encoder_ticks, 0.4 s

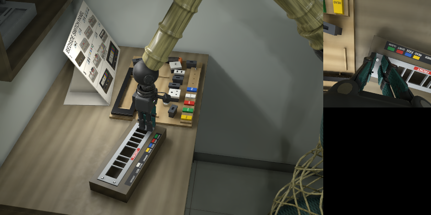R joints 138 14 -7 107 -11 -30 38, 703 -379 851, 0 0 -100, 68 74 0, 17. Torso joints 584. Base. Camera 1052 649 1868, -28 -70 -65, -93 36 0
3618,2207,1971,3266,1920,1709,2480,17,584,0,0,2048

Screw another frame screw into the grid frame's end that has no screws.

3621,2301,2056,3265,1688,1668,2103,17,584,0,0,2048
